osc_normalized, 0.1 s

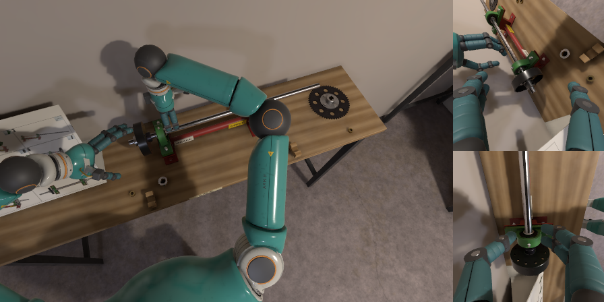R 558 -138 179, 0 2 -100, -100 1 0, 40, tips 0 -29 146, 12 28 147, -12 28 147. L 473 19 211, 31 -63 -71, -52 51 -69, 126, tips 0 75 146, 12 -74 147, -12 -74 147. Base. Camera 108 -149 841, 39 -16 -91, -35 -94 1

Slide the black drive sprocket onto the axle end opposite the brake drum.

[0.000, 0.000, 0.000, 0.000, 0.000, 0.000, 0.37, 0.000, 0.000, 0.000, 0.000, 0.000, 0.000, 0.000, 0.000, 0.000, 0.000, 0.000, 0.000, 0.000, 0.000, 0.000, -1.00, 0.000, 0.000, 0.000, 0.000, 0.000, 0.000, 0.000, 0.000, 0.000, 0.000, -0.023, 0.000]
